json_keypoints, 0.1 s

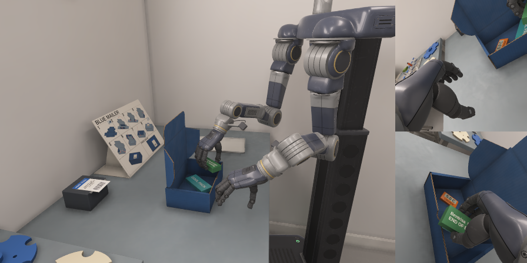R 433 110 912, 0 0 -100, 80 60 0, 39, tips 15 18 124, 21 72 125, 4 72 126, -13 72 122, -28 76 109. L 359 371 927, 17 -3 -98, -97 14 -18, 72, tips 15 -3 125, 21 -90 126, 4 -91 125, -13 -92 121, -27 -93 108. Base. Camera 432 1014 1388, 5 -94 -35, -100 -4 -3
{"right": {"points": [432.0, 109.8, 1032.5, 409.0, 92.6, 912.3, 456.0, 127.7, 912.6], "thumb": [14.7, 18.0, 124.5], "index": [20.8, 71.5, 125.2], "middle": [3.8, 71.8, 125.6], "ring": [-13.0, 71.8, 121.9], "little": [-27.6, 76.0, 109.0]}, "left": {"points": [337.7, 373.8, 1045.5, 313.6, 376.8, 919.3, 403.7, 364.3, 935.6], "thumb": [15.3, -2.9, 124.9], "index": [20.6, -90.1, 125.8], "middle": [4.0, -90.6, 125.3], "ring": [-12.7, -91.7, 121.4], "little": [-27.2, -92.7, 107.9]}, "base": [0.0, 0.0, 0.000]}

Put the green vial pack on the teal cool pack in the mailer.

{"right": {"points": [431.8, 109.5, 1032.6, 414.8, 96.9, 912.5, 449.8, 123.0, 912.8], "thumb": [15.7, 36.0, 120.5], "index": [20.7, 62.1, 123.3], "middle": [4.8, 65.8, 123.6], "ring": [-12.2, 68.9, 121.2], "little": [-27.6, 75.0, 109.0]}, "left": {"points": [337.4, 373.2, 1045.9, 313.3, 376.5, 919.6, 403.3, 363.9, 935.9], "thumb": [15.4, -2.4, 125.0], "index": [20.6, -90.3, 125.8], "middle": [3.7, -91.0, 125.3], "ring": [-12.7, -91.6, 121.4], "little": [-27.3, -92.9, 108.3]}, "base": [-0.1, 0.1, 0.000]}
